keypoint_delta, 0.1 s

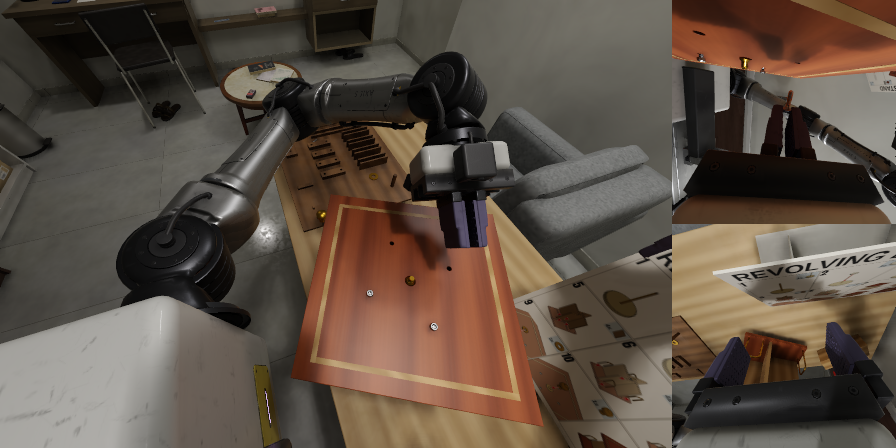R 440 273 87, 0 100 0, 32 0 -95, 94. L 148 237 131, 6 44 -90, 100 -4 5, 8. Base. Head 71 58. Camera 573, 0 85 53, 100 0 0

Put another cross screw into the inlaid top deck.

R499500500 L507530494494475490510473490 B500500500
